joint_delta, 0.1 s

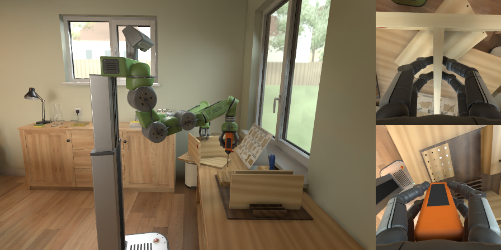R joints -19 20 72 19 56 -143 100, 579 -29 980, 0 -1 -100, 91 -42 1, 32, tips 19 -24 145, 18 24 146, -18 26 146, -18 -25 145. L joints 24 8 63 39 56 -143 -52, 536 397 910, 0 0 -100, -9 100 0, 8, tips 19 11 146, 18 -13 146, -18 -13 146, -18 11 146. Torso joints 690. Base. Camera 118 -1210 1362, 17 96 -20, 98 -17 1

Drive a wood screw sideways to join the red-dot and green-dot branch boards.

R500499502500501499501485t498534483i503450468m503448466r503550467 L499498505499502497504492t500466476i500548461m500548461r500453461 B500500500
